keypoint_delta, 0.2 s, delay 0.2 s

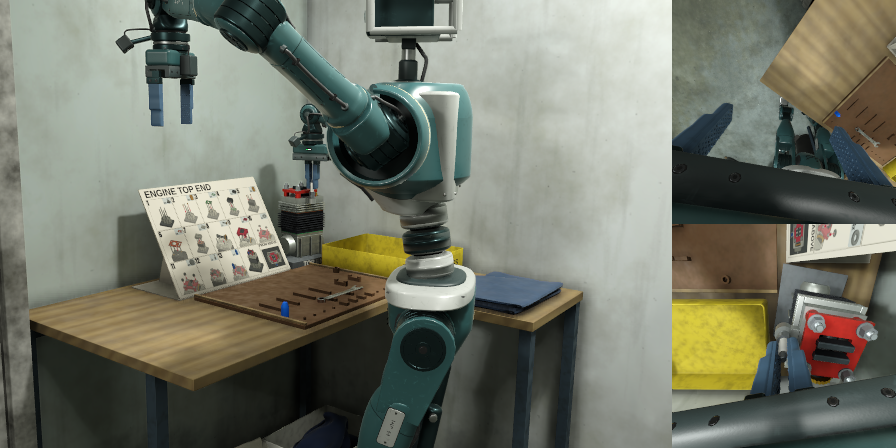R -66 264 2123, 1 100 -1, -92 1 40, 10. L -299 47 1325, 0 100 0, 23 0 97, 110. Base. Camera 1330, 0 18 98, 100 -2 0

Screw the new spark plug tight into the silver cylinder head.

R498501500479500493522500508 L499500501 B500500500
